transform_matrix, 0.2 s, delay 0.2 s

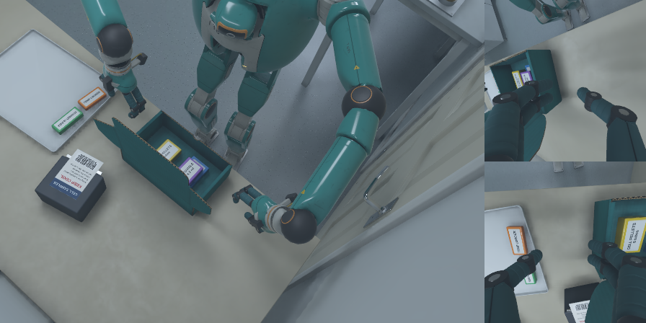R 479 -121 964, 1 1 -100, 16 99 1, 64, tips 0 -41 145, 12 40 147, -12 40 146. L 553 292 957, -23 -49 -84, 36 76 -54, 34, tips 0 26 146, 12 -25 146, -12 -25 147. Base. Camera 949 311 1963, -44 -8 -89, -48 86 17
right matrix: -0.987 0.160 0.014 0.479 0.160 0.987 0.006 -0.121 -0.013 0.008 -1.000 0.964; gripper: 0.064; thumb: 0.000 -0.041 0.145; index: 0.012 0.040 0.147; middle: -0.012 0.040 0.146
left matrix: -0.903 0.365 -0.226 0.553 0.429 0.760 -0.488 0.292 -0.006 -0.538 -0.843 0.957; gripper: 0.034; thumb: 0.000 0.026 0.146; index: 0.012 -0.025 0.146; middle: -0.012 -0.025 0.147
base: 0.000 0.000 0.000

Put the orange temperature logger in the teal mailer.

right matrix: -0.981 0.191 0.012 0.458 0.191 0.982 0.003 -0.215 -0.011 0.005 -1.000 0.957; gripper: 0.065; middle: -0.012 0.041 0.147
left matrix: -0.903 0.365 -0.225 0.553 0.429 0.760 -0.488 0.292 -0.007 -0.537 -0.843 0.957; gripper: 0.033; index: 0.012 -0.026 0.147; middle: -0.012 -0.025 0.146
